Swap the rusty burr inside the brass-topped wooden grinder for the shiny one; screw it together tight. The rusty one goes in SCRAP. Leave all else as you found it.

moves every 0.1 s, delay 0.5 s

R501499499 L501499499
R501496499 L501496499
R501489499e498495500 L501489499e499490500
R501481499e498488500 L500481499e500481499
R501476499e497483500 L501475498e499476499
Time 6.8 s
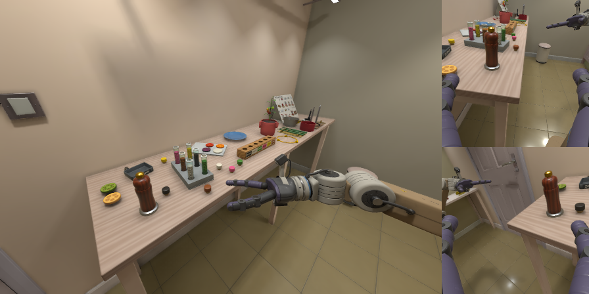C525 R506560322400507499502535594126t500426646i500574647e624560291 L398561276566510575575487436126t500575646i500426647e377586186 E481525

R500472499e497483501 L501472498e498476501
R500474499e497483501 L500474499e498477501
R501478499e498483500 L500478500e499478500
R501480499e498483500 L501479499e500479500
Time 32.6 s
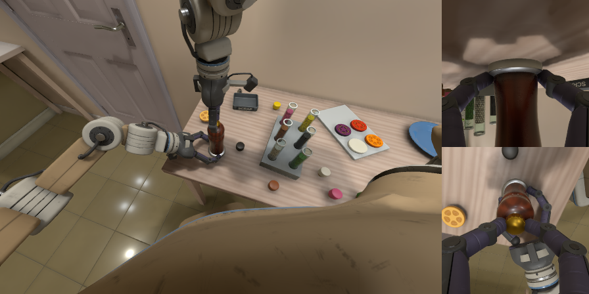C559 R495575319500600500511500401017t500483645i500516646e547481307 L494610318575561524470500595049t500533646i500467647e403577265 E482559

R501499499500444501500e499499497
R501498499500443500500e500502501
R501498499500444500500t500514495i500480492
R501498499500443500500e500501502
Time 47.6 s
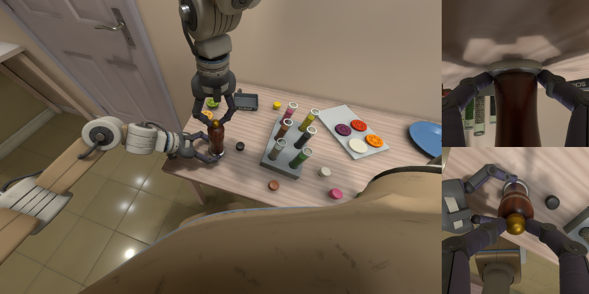C559 R495574319500600500595500531017t500483646i500517646e545476301 L493610318575561524470500595049t500533646i500467647e403577265 E482559

R501499499500443500500
R501498499500447501500
R501497499500466501500
R501497499500488500500
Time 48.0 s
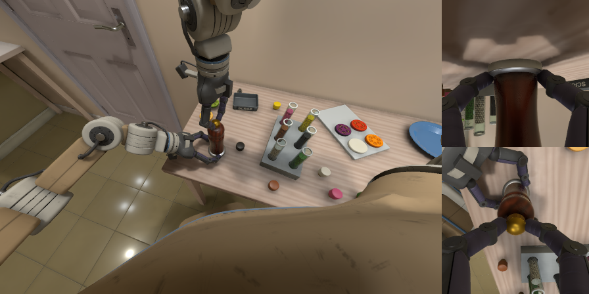C559 R495574319500600500530500595017t500483646i500517646e545477302 L493610318575561524470500595050t500533646i500467647e403577265 E482559

hold
hold
hold
R501494500500503500500t500515494i500479491 L500495499t500501500i500501500
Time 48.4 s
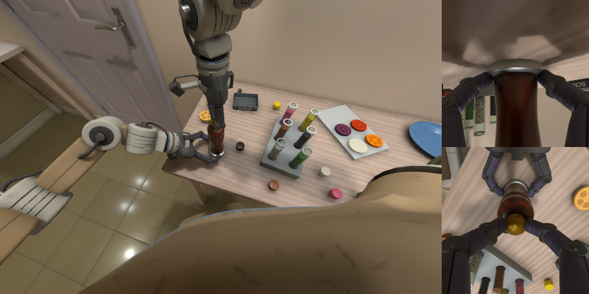C559 R495574319500600500465500594017t500483646i500517646e545475300 L493610319575561524470500595050t500533646i500467647e403577265 E482559

R501489500500506500500t500516493i500477490 L501487499499500502500t500505500i500498500
R501483499500511500500t500517493 L502478499499500504500t500508500i500493500
R502481500500515500500i500476489 L503471499498500506500t500508500i500491500
R505487503500517500500 L503468499498500508500e504464525
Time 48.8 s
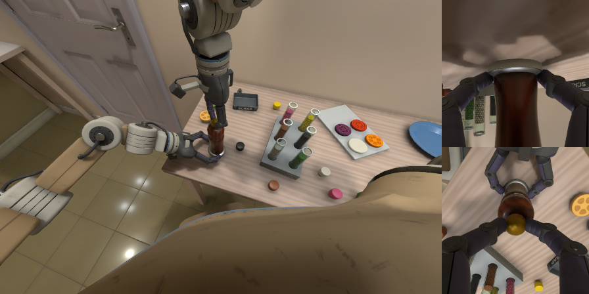C559 R495573319500600500460500592017t500483646i500517646e544475299 L493610319575561524470500595050t500533646i500467647e403577265 E482559

R508496507500518500500 L503468499497500509500e503454527
R510504509500519500500 L502473500497500508500e503455523
R511508511501519500500 L502479500498500506500e504464516
R511509511501518500500 L501488499e502480508
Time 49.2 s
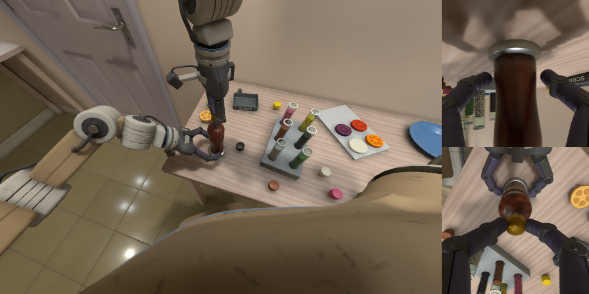C559 R496568319500600499475501597016t500484645i500517646e547473297 L494602318572565523469500595062t500540646i500462647e404571270 E482559

R511509510500518500500
R511510510500518500500e507513517
R511510510500519500500e507514519
R510511510500519500500e507516519
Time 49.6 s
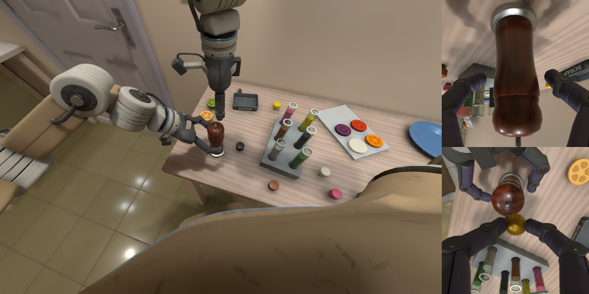C559 R499569323500600500502500600016t500484645i500517646e549474300 L494591318564574521469500595067t500542646i500458647e405553279 E482559

R509512509501518500500e506515517
R509512508501518500500
R509512508500519500500 L500499499500500501500
R509513508500519500500e505517515
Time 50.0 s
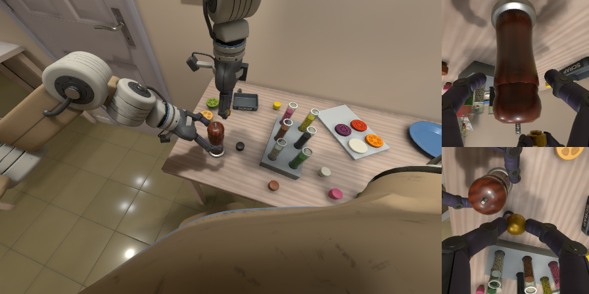C559 R503573328500600500526500597016t500484645i500517646e552477304 L494590318564574521469500595067t500542646i500458647e405551280 E482559

R508513508500518500500e505519515
R508514507500518500500
R507514507501519500500
R507514507501519499500 L500498498
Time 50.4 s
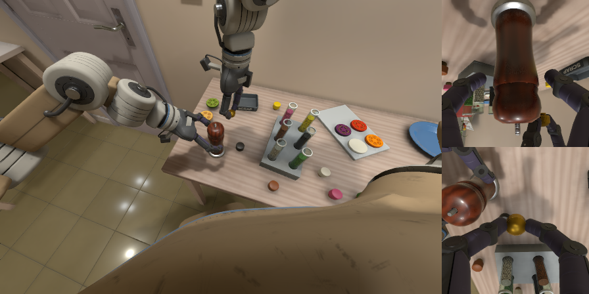C559 R508579333500600500555501583016t500484645i500517646e556484312 L494590318563575521469500595067t500542646i500458647e405551280 E482559

R507514507500518500500
R507515507500518500500
R508515506500518500500
R508515506501519500500
